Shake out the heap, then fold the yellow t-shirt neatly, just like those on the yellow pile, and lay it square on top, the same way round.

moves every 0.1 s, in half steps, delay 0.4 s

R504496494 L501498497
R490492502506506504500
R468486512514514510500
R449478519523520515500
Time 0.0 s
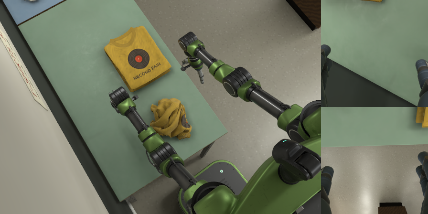C573 R541934430500600500442500581126t500425646i512574647m488574647e580848379 L445930382472588539551548429126t500575645i512426647m488426647e502868302

R439472520527526520500
R436468522527528522500
R437464519525530523500
R436460517524530523500
R437456513520530525500
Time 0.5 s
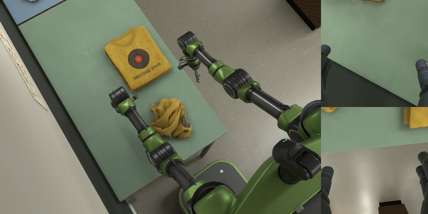C573 R536932433495600508448491585126t500425646i512574647m488574647e580850378 L445930382472588539551548429126t500575645i512426647m488426647e502867303

R440452510518530525500
R443450506516530526500
R445446501515530529500
R445444497513530529500
R449440494511528530500
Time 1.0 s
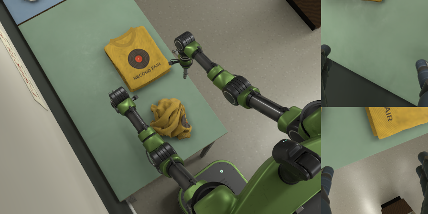C573 R522925437484595527470470590126t500425646i512574647m488574647e581856372 L445930382472588539551548429126t500575645i512426647m488426647e502867303

R452438490509528529500
R453434488507528530500
R455434483503528531500
R457432477501528532500
R462430472499526532500
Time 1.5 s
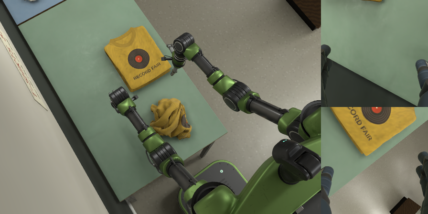C573 R510914438473588540496458590126t500425646i512574647m488574647e582861367 L445930382472588539551548429126t500575645i512426647m488426647e502867303

R465428468497526533500
R468426465495524534500
R470426460493524533500
R473424457493522533500
R476424451491520533500
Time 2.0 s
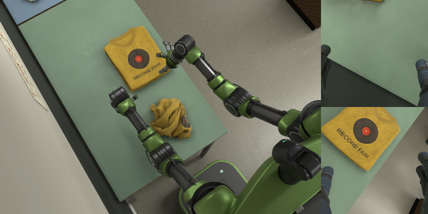C573 R501900435464580548523458588126t500425646i512574647m488574647e584866363 L445930382472588539551548429126t500575645i512426647m488426647e502867303

R479422450489518534500
R482422445485518535500
R485420442483516534500
R487422437483514534500
R490420433482512532500
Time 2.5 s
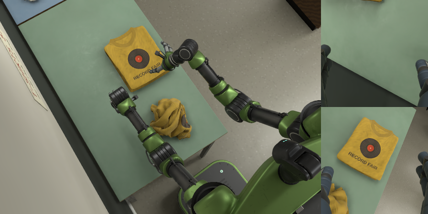C573 R494885427454573550545470584126t500425646i512574647m488574647e585870358 L445930382472588539551548429126t500575645i512426647m488426647e502867303

R496436444484508527500
R499458462
R500480483495502508500
hold
hold
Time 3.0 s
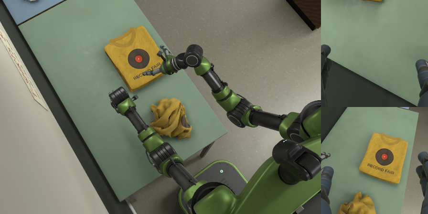C573 R491870415443567548558492581126t500425646i512574647m488574647e588874353 L445930382472588539551548429126t500575645i512426647m488426647e502867303

hold
hold
hold
R505498496
R505498496
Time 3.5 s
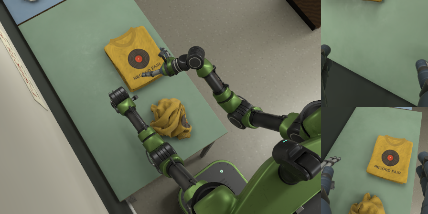C573 R490866412441566546560498580126t500425646i512574647m488574647e589875351 L444930382472588539551548429126t500575645i512426647m488426647e502867303

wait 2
R502496499503500501500
R492492507510500509500
R483488517519500516500
R477484524527500522500
R476482526532500522500
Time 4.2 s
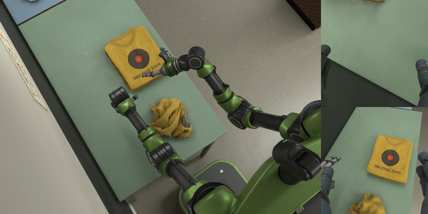C573 R491866411441566546560498580126t500425646i512574647m488574647e589876351 L445930382472588539551548429126t500575645i512426647m488426647e502867303

R478480527532500524500
R483482528534502523500
R487480528534504522500
R491480527536506521500
R493478526536506521500
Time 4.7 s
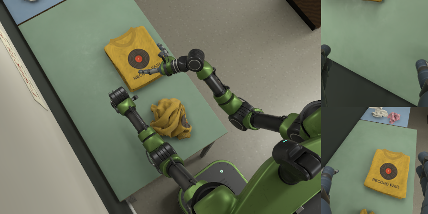C573 R486863416434551555560493579126t500425646i512574647m488574647e590877349 L445930382472588539551548429126t500575645i512426647m488426647e502867303

R496480525537508518500
R503480525536508516500
R506480521535508515500
R506484515526506512500
hold
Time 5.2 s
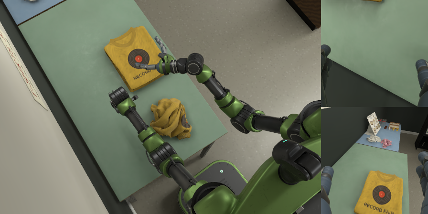C573 R483859422430526566564483575126t500425646i512574647m488574647e592879347 L445930382472588539551548429126t500575645i512426647m488426647e502867303

hold
R502498499503502501500
hold
hold
R504498499
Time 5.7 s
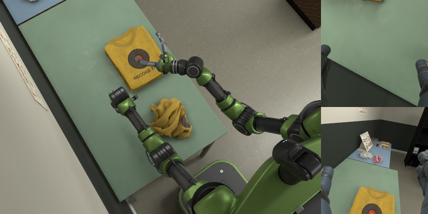C573 R484856426431508572569475568126t500425646i512574647m488574647e595881345 L445930382472588539551548429126t500575645i512426647m488426647e502867303

R517492506496500501500 L505498502502494499500t500491500i500509500m500509500
R544484522489498504500 L509496507506482500500t500488500i500512500m500512500
R568476532482496509500 L514496514510472498500t500489500i500511500m500511500
R584470537479496512500 L516496515512466498500t500489499i500511499m500511499
R592468534479494512500 L519498516513464495500t500489500i500511500m500511500
R594466529481494511500 L518498515513462495500t500489500i500511500m500511500
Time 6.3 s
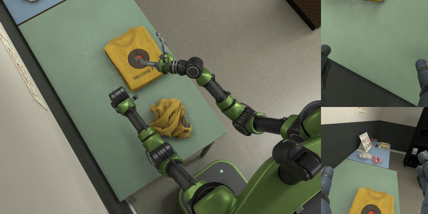C573 R484856426432507573570475568126t500425646i512574647m488574647e595881345 L445930382472588539552548429126t500573646i512428647m488428647e502867303

R594462523483492513500 L520498514512462493500t500488500i500512500m500512500
R592460517485492512500 L521498511510462492500t500488500i500512500m500512500
R592458513486492514500 L523498511510462492500t500489500i500512500m500512500
R593458508488492513500 L524498508509462490500t500498500i500501500m500501500
R594458501490490512500 L524500508511462489500t500493500i500505500m500505500
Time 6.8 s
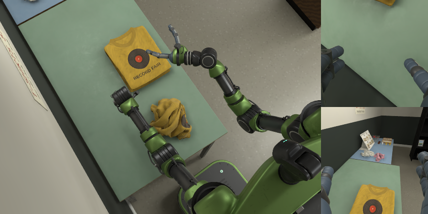C573 R499850433429512569569490572126t500425646i512574647m488574647e601882348 L447930386465586538567551446091t500555646i512447647m488447647e504869302

R597456496492488512500 L526500507510462488500t500497500
R596456490493488511500 L530500506510462486500t500495500i500505500m500505500
R594456484493488511500 L530498506508462486500t500495500i500504500m500504500
R592456478495488510500 L534500505507464485500t500486498i500510499m500510499
R593456474497488510500 L534500505506464483500t500496499i500503499m500503499
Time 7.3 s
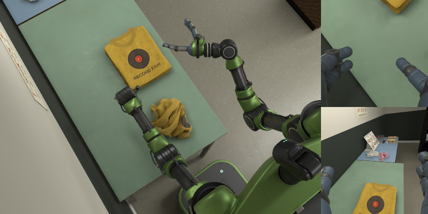C573 R518842435424512564564503576126t500425646i512574647m488574647e608883350 L451930388460585534581550470068t500543646i512458647m488458647e506870301

R593458470499486509500 L537502503506462481500t500503500i500499500m500499500
R593460463501486508500 L537500503506462481500
R593460459503486507500 L539500502506462481500
R591460453505486507500 L541500502505464479500i500499500m500499500
R589462448506486504500 L543500501502464478500
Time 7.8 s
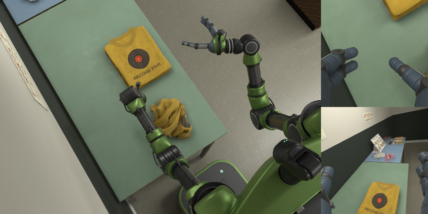C573 R537834433418509557557511581126t500425646i512574647m488574647e616884351 L457930390461588528591542495046t500530645i512468646m488468646e509872301

R586466444506486504500 L545500500502464476500
R585470441507486502500 L547500500502464476500
R583472437509486501500 L549498501502466476500
R582474433511486500500 L551498500501466474500
R580476429513486500500 L552496502500466472500
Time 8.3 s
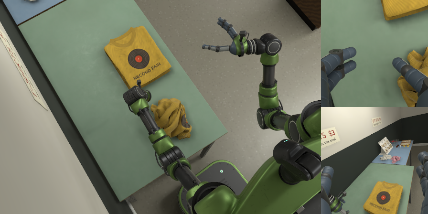C573 R555826424413504548548512587126t500425646i512574647m488574647e623885351 L465931390467592521593529521056t500537645i512464646m488464646e511873300

R577480426512486498500 L554494501500466470500
R574482423514486497500 L556494501500466470500
R561488435511488496500 L547494500499472475500
R537492456 L532496499
R518496478
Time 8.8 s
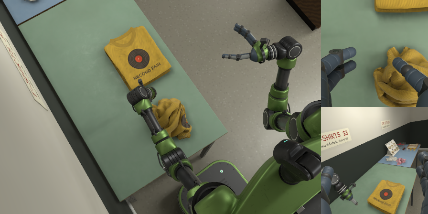C573 R572820412408500540540507591126t500425646i512574647m488574647e629886349 L475931391479597515589513544056t500537645i512464646m488464646e513875299

hold
hold
hold
hold
hold
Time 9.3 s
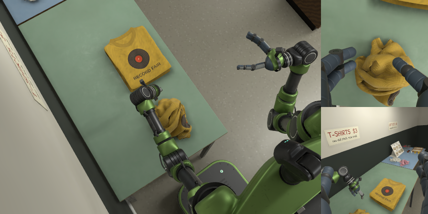C573 R583818401406500534534500594126t500425646i512574647m488574647e634887347 L484930391491599511581500558056t500537645i512464646m488464646e514876298

R498498494 L500498494
hold
R498498494 L498498494
hold
hold
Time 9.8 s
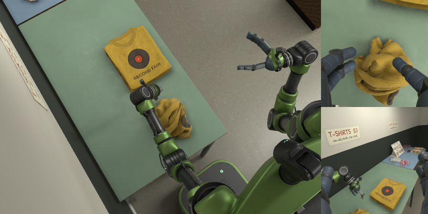C573 R583818401406500533533500594126t500425646i512574647m488574647e634887347 L484930391492599512581500558056t500537645i512464646m488464646e515876298

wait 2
R500508496e499510503 L501508497e499508503
R499524496e499526503 L501524497e499524503
R499544496e498542501 L501544497e499540503
R499558498e498554494 L499558498e499550503
R499564498e497558493 L499564498e499552503
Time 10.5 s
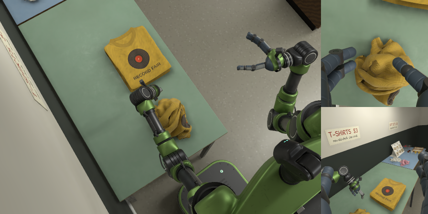C573 R583818401406500533533500594126t500425646i512574647m488574647e634887347 L484930391492599512581500558056t500537645i512464646m488464646e515876297

R501562497e498558494 L499562498e499552503
R500556496e499556498 L500556496e499552503
R500544496e501552508 L500544496e499552503
R500528496e501538515 L500528496e499542503
hold
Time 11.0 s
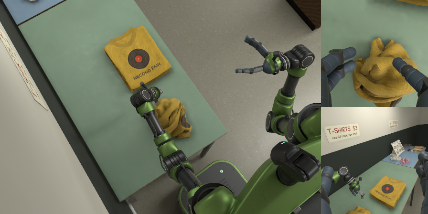C573 R583827401406500533533500594126t500425646i512574647m488574647e633895346 L484939391492599511581500558056t500537645i512464646m488464646e515884297

L499502498
hold
hold
L500526500
L500552504
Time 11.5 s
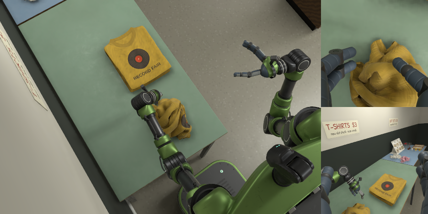C573 R583835401406500533533500594126t500425646i512574647m488574647e634904347 L484948391492599511581500558056t500537645i512464646m488464646e515893297

L500574506
L500580506
L500582506
L500580506
L501572504
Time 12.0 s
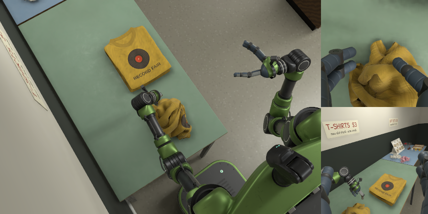C573 R583836401406500533533500594126t500425646i512574647m488574647e634904347 L484951391492599511581500558056t500537645i512464646m488464646e514893298

L502562499
L501554497
L501548497
L501532497
L499516498500500500500
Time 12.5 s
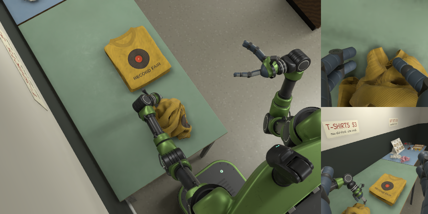C573 R583836401406500533533500594126t500425646i512574647m488574647e634904347 L484967393492599511581500558056t500537645i512464646m488464646e513890302

hold
L500500496
hold
hold
Lt500495500i500505500m500505500
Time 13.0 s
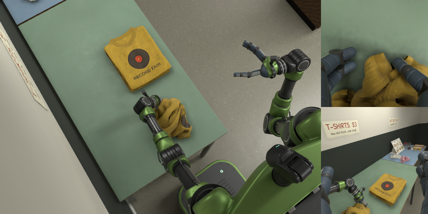C573 R583836401406500533533500594126t500425646i512574647m488574647e634904347 L484976393492599511581500558056t500537645i512464646m488464646e511887306

hold
Lt500495500i500505500m500505500
Lt500495500i500505500m500505500
Lt500495500i500505500m500505500
Lt500495500i500505500m500505500
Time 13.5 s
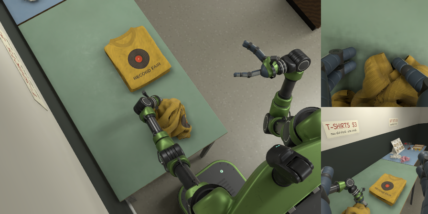C573 R583836401406500533533500594126t500425646i512574647m488574647e634904347 L484976393492599511581500558055t500537645i512465646m488465646e511887306

Lt500495500i500505500m500505500
Lt500495500i500505500m500505500
Lt500495500i500505500m500505500
Lt500495500i500505500m500505500
Lt500495500i500505500m500505500
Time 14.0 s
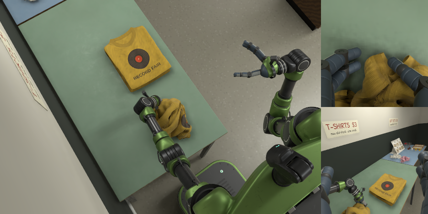C573 R583836401406500533533500594126t500425646i512574647m488574647e634904347 L484976393492599511581500558040t500529646i512472647m488472647e511887306

Lt500495500i500505500m500505500
Lt500495500i500505500m500505500
Lt500495500i500505500m500505500
Lt500495500i500505500m500505500
Lt500495500i500505500m500505500
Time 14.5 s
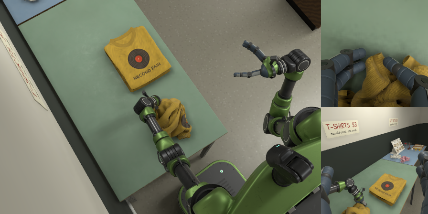C573 R583836401406500533533500594126t500425646i512574647m488574647e634904347 L484976393492599511581500558025t500521646i512479646m488479646e511887306

Lt500495500i500505500m500505500
Lt500495500i500505500m500505500
Lt500495500i500505500m500505500
Lt500495500i500505500m500505500
Lt500494500i500505500m500506500
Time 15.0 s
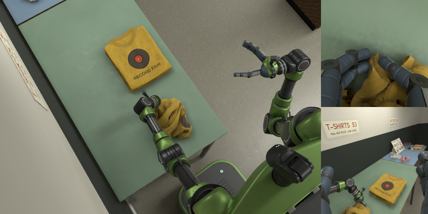C573 R583836401406500533533500594126t500425646i512574647m488574647e634904347 L484976393492599511581500558011t500514646i512486647m488486647e511887306

Lt500493499i500506499m500507499
Lt500498499i500507499m500508499
Lt500498498i500507499m500504498
Lt500494498i500503499m500505498
Lt500485494i500508496m500511495
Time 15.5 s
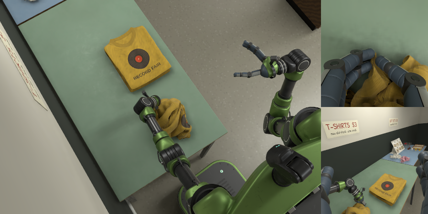C573 R583836401406500533533500594126t500425646i512574647m488574647e634904347 L484976393492599511581500558002t500510647i512492647m488490648e511887306

Lt500477489i500514492m500517492
Lt500472484i500520489m500522489
hold
hold
Lt500477486i500517491
L499498498t500480489i500514493m500518492
